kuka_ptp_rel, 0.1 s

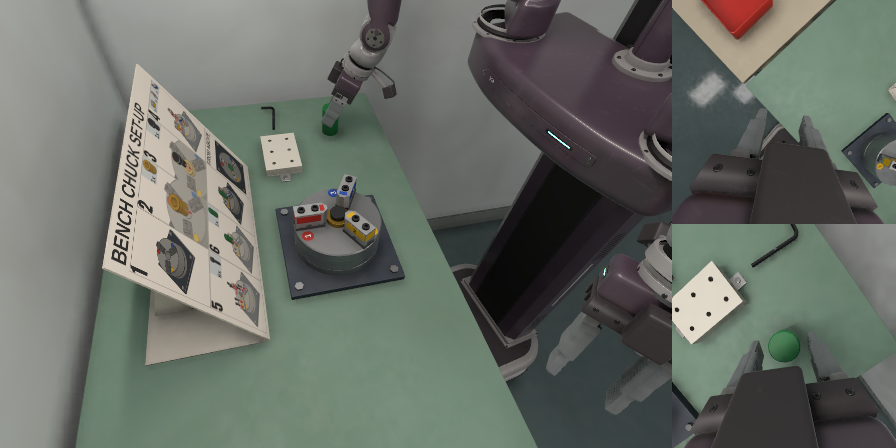R joints 36 9 82 85 0 -19 0, 322 -378 61, 32 -23 -92, -59 -81 0, 64. L joints 30 3 31 129 -13 -3 12, 337 347 230, 31 17 -94, 49 -87 0, 48. Torso joints 811. Base. Camera 633 372 624, -26 -58 -77, -93 37 4

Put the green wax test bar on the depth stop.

R: PTP_REL {A1 -0.02, A2 0.22, A3 -0.03, A4 -0.22, A5 0.02, A6 0.03, A7 0.00}
